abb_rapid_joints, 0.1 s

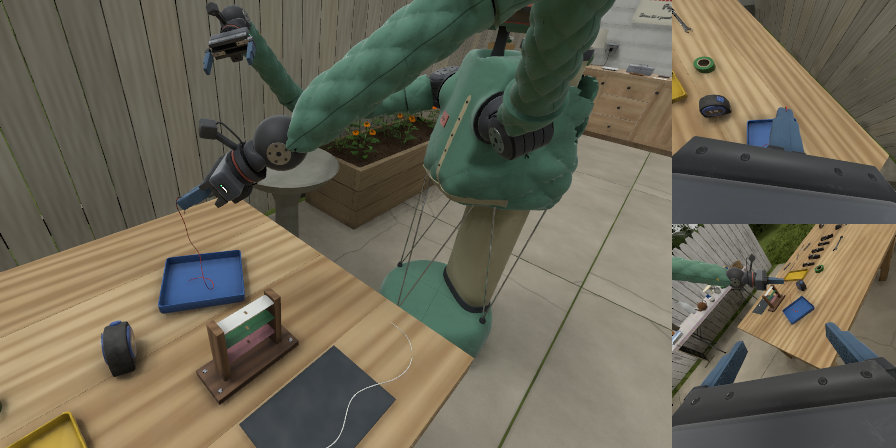R joints 69 18 -33 90 -83 78 -10, 851 48 359, 3 91 -41, 95 -15 -28, 110. L joints -28 144 -3 104 -38 -6 -3, 883 515 209, 81 -10 -58, -13 -99 0, 0. Torso joints 520. Camera 714 1076 534, -15 -82 -55, -99 14 7
T_ROB_R: MoveAbsJ [68.7,18.2,-33.4,89.7,-83.1,78.5,-10.1], vmax, fine, tool0;
T_ROB_R: g_MoveTo 110.0;
T_ROB_L: MoveAbsJ [-27.6,144.0,-3.1,103.9,-38.0,-5.8,-2.6], vmax, fine, tool0;
T_ROB_L: g_MoveTo 0.0;
Set_torso [520.0];

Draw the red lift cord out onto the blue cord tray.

T_ROB_R: MoveAbsJ [68.8,18.2,-33.3,89.6,-83.1,78.5,-10.1], vmax, fine, tool0;
T_ROB_L: MoveAbsJ [-31.4,144.2,-2.0,102.2,-37.2,-5.5,-3.4], vmax, fine, tool0;
T_ROB_L: g_MoveTo 0.1;
Set_torso [519.0];
